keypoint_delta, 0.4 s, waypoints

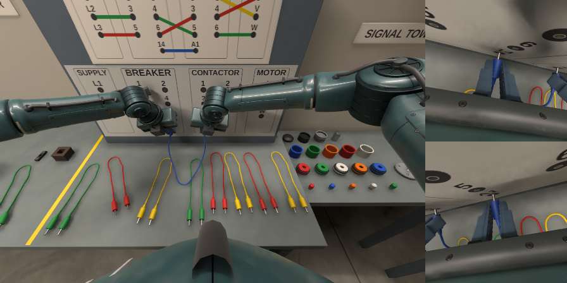R -27 397 470, -18 85 50, 98 21 0, 12. L -151 397 470, 17 85 50, 98 -20 0, 12. Base. Head 0 44. Camera 490, 0 69 72, 100 0 0

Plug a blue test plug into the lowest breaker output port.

R499501517513499507490494507 L500501518486499507510494507 B500500500
